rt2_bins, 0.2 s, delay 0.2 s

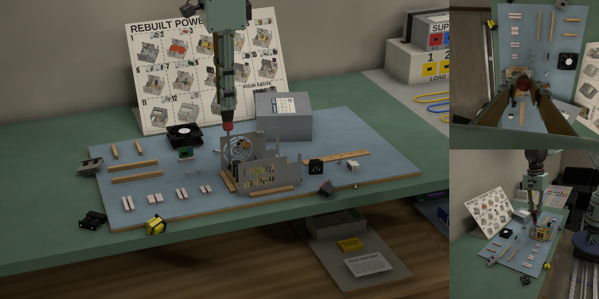R 838 617 213, -2 0 -100, 85 -52 -2, 30. Base. Camera -223 1558 816, 67 -59 -46, -67 -74 -3

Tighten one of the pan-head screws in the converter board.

0 128 128 128 128 128 129 224 128 128 128
